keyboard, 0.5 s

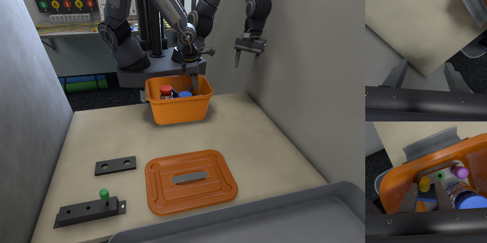R 65 433 779, 20 98 2, -7 3 -100, 30. L 273 351 793, -1 100 0, -82 0 58, 65. Base. Camera 557, 1 64 77, 100 -1 0

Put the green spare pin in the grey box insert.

R> a52 r50 s103 e12
